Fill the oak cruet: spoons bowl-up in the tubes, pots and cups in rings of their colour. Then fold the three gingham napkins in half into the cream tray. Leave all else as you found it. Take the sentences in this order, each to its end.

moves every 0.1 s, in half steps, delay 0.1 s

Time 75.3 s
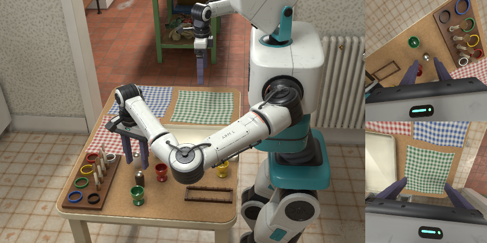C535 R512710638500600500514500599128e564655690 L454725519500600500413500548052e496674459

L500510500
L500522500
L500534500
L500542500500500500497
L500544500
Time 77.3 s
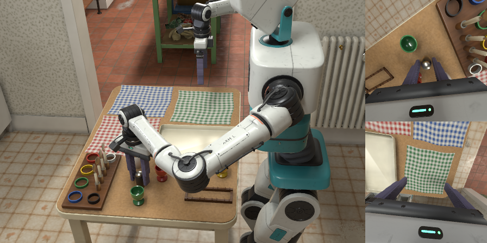C535 R512710638500600500514500599128e564655690 L454743519500600500413500549041e498681458

hold
L500500500500500500496
hold
L500500500500500500496
hold
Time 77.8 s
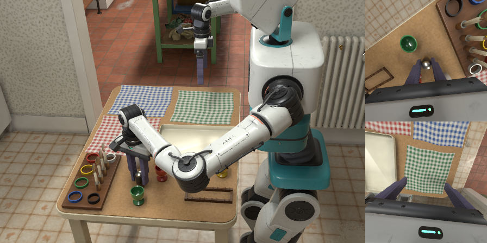C535 R512710638500600500514500599128e564655690 L454743519500600500413500549031e498681458

L500500500500500500496
hold
L500500500500500500496
hold
hold
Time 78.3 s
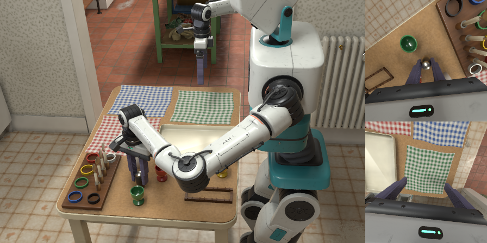C535 R512710638500600500514500599128e564655690 L454743519500600500413500548031e498681458

hold
L500484500
L498468499
L494454493
L486450486
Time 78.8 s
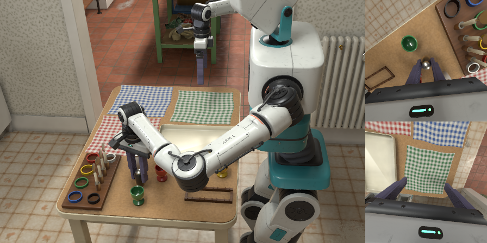C535 R512710638500600500514500599128e564655690 L454740518500600500413500549031e498680458

L474462473500494500500
L463480461500486500500
L456490456500484500500
L455496456500486500500
L455496456497488501500
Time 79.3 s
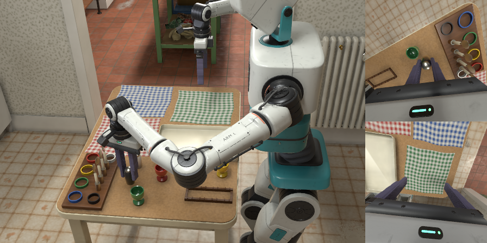C535 R512710638500600500514500599128e564655690 L444731509501600501408500540031e497674457

L455496456497488501500
L451498459499488502500
L446498467499488502500
L442500483
L441502497
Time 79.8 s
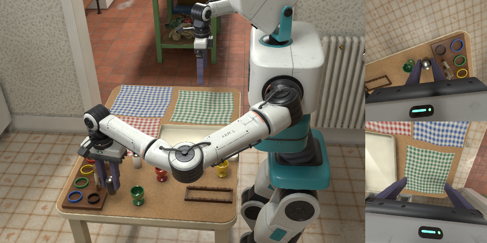C535 R512710638500600500514500599128e564655690 L430731498501600500404501529031e494671462

L442502506499500502500
L450506509
L467512507
L486514503
L496510500
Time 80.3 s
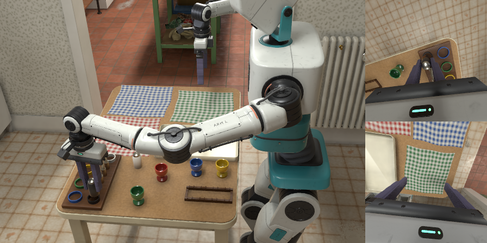C535 R512710638500600500514500599128e564655690 L418733500500600500404500529031e489669475

L498504499
hold
hold
hold
hold
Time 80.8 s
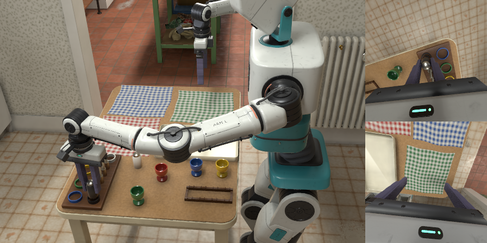C535 R512710638500600500514500599128e564655690 L418734500500600500404500529031e489669475

L500504500
L500508500
L500510500
L500508500
L500508500
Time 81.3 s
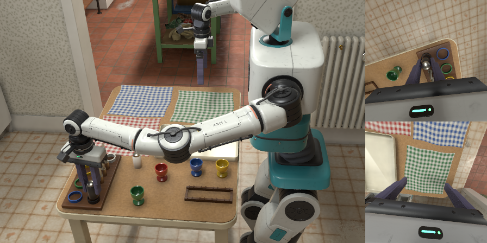C535 R512710638500600500514500599128e564655690 L418735500500600500404500529031e489670475

L500510500
L500510500
L500510500
L500510500
L500508500
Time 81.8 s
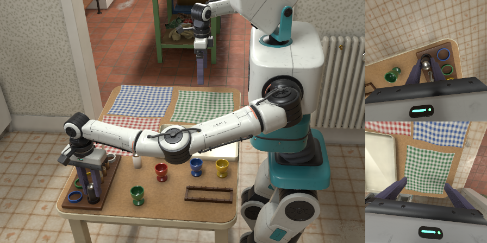C535 R512710638500600500514500599128e564655690 L418738500500600500404500529031e489671475

L500504500
hold
hold
hold
hold
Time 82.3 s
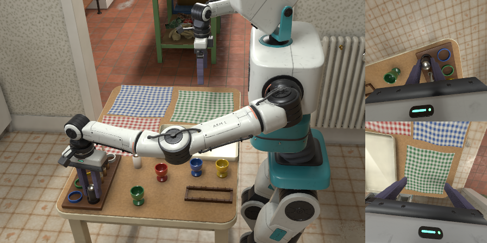C535 R512710638500600500514500599128e564655690 L418739500500600500404500529031e489671475

hold
hold
hold
hold
hold
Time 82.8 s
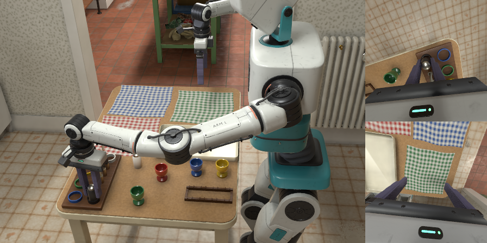C535 R512710638500600500514500599128e564655690 L418739500500600500404500529031e489671475

hold
hold
hold
hold
L500502500500500500511
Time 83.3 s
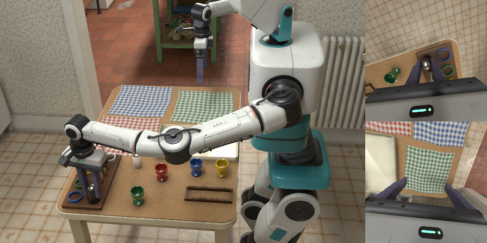C535 R512710638500600500514500599128e564655690 L418739500500600500404500529031e489671475

hold
hold
hold
hold
hold
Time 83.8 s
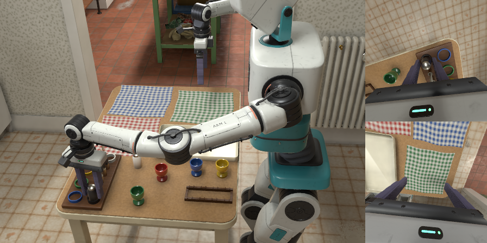C535 R512710638500600500514500599128e564655690 L418739500500600500404500529042e489672475

hold
hold
L500480500
L502456501
L506436500
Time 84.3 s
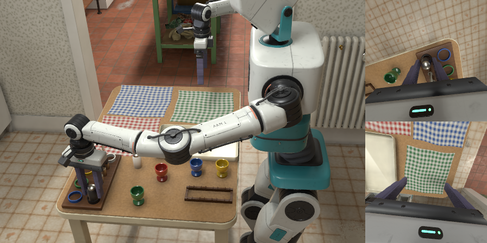C535 R512710638500600500514500599128e564655690 L418736500500600500404500529042e489670475

L515430499500500500503
L542448501500498500500
L569474504501496498504
L581492511501496498500
L579498523503496499500
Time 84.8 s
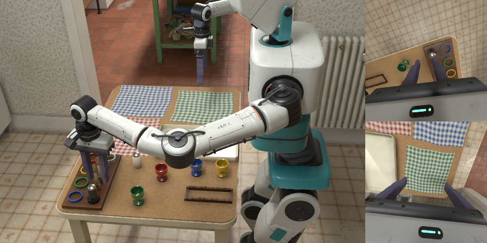C535 R512710638500600500514500599128e564655690 L429723500499600500404499528046e494668461

L560504546
L538508570501498498500
L527510583e483518541
L523510581
L521510580
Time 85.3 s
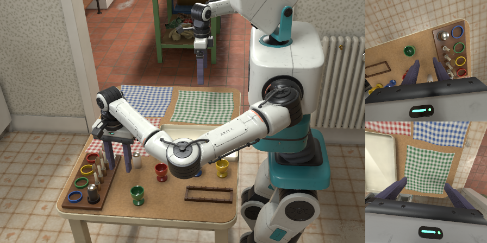C535 R512710638500600500514500599128e564655690 L442724517499600500403499526046e493673465

L521508582
L521508582
L520512578500500500503
L517528568
L514546554
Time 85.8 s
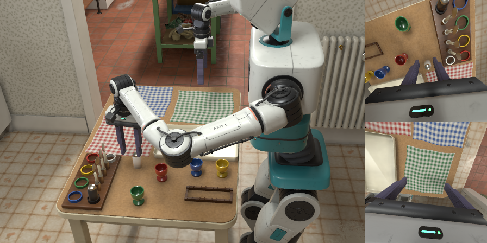C535 R512710638500600500514500599128e564655690 L448727539499600500403500526046e489675479

L509558529
L504562508
L498552499
L498534499
L500516500
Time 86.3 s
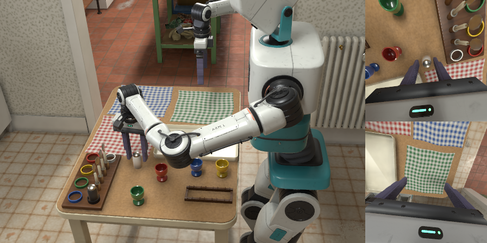C535 R512710638500600500514500599128e564655690 L449741544500600500403500526049e490680481

hold
hold
L500500500500500500496
hold
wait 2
L500500500500500500496
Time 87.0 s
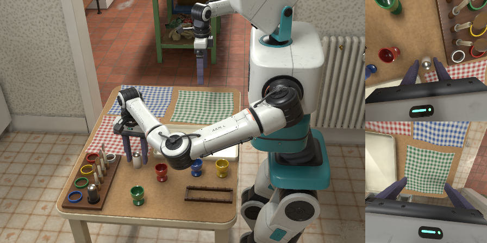C535 R512710638500600500514500599128e564655690 L449743544500600500403500526045e490681481

hold
L500500500500500500496
hold
L500500500500500500496
hold
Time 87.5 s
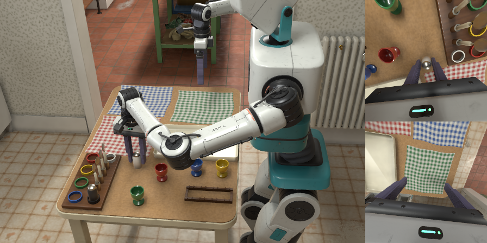C535 R512710638500600500514500599128e564655690 L449743544500600500403500526037e490681481

L500500500500500500496
hold
L500500500500500500496
hold
L500500500500500500496
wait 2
L500486500
L500470500
L496454500
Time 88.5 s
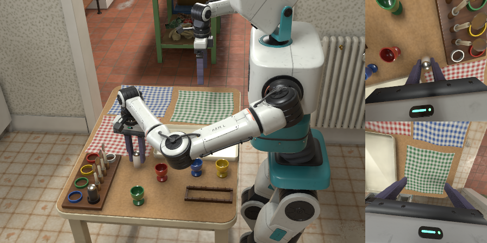C535 R512710638500600500514500599128e564655690 L449740544499600500403499526031e490680481

L489448502
L472456507
L455474511
L446488514
L442496513
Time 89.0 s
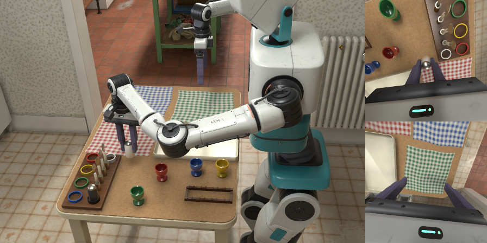C535 R512710638500600500514500599128e564655690 L442731546500600500403500526031e487674486

L442500513
L441502515502502501500
L444504513
L453506512499500502500
L472510507
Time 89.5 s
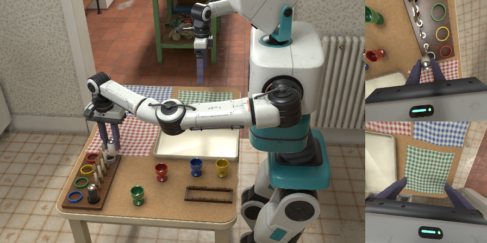C535 R512710638500600500514500599128e564655690 L425731550501600501403501526031e487666508

L489516502
L494512500
L498504499
hold
hold
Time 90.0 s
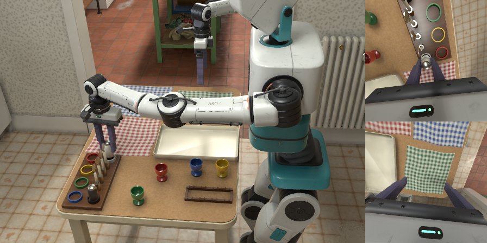C535 R512710638500600500514500599128e564655690 L424734550500600500403500526031e487666510

hold
L500504500
L500508500
L499510502
L499510502
L500508500
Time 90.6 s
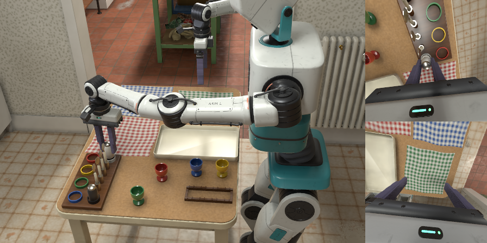C535 R512710638500600500514500599128e564655690 L424735550500600500403500526031e487667511

L500508500
L500510500
L502510501
L500508500
L500508500
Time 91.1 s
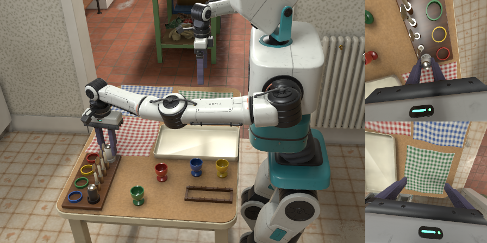C535 R512710638500600500514500599128e564655690 L424738550500600500403500526031e488668511

L500504500
hold
hold
L500502500500500500511
hold
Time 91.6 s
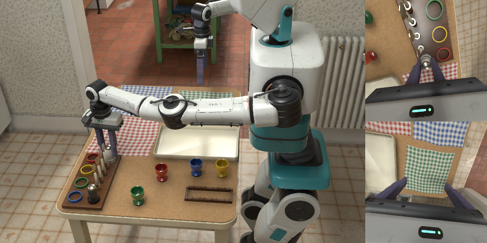C535 R512710638500600500514500599128e564655690 L424739550500600500403500526031e488669511

hold
hold
hold
hold
hold
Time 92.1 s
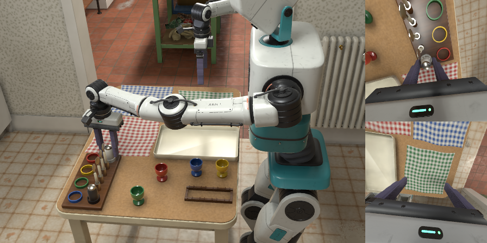C535 R512710638500600500514500599128e564655690 L424739550500600500403500526042e488669511

hold
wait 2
L500478500
L500454500
L507436498500502500500
L517434495499506502504
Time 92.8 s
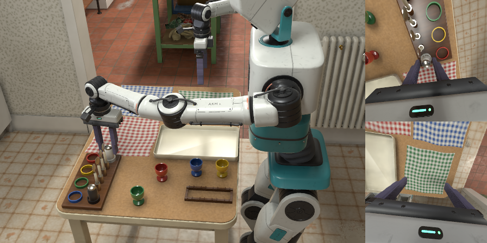C535 R512710638500600500514500599128e564655690 L424734550500600500403500526042e487666510

L522452493497516503500
L526478493496526505506
L533492493493532506500e500520453
L538496490493532506503e500518453
L538496490493532506500e501510456
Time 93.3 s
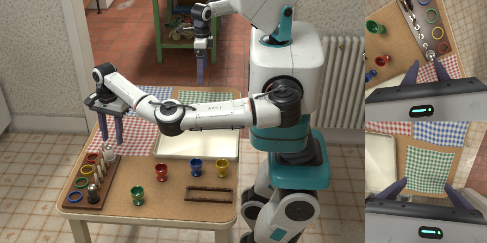C535 R512710638500600500514500599128e564655690 L431723549494600497412496546051e486667495

L540496491493532506503
L542498490493532506500
L541500487493532506500
L540500485493532506500
L541502481493532506504
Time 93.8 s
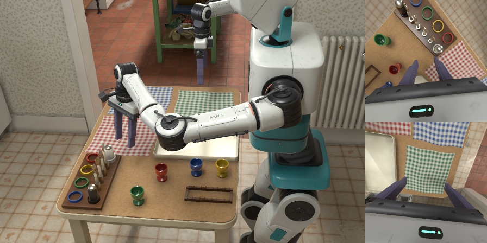C535 R512710638500600500514500599128e564655690 L442722545485599494431494572054e487669483

L544506474493532506500
L545508470493530506500
L545508470493530506500
L545508470493532506503
L545508470494532504500
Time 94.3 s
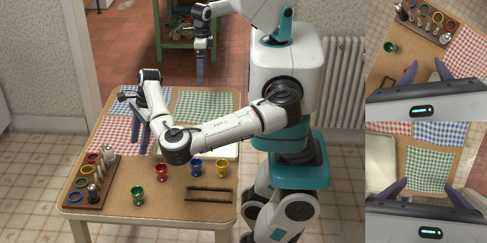C535 R512710638500600500514500599128e564655690 L455724538475597494456495590061e491670468

L547508471494532504500
L547508471493532506500
L545510470493530506500
L539516474493528506500
L531526479496524505503
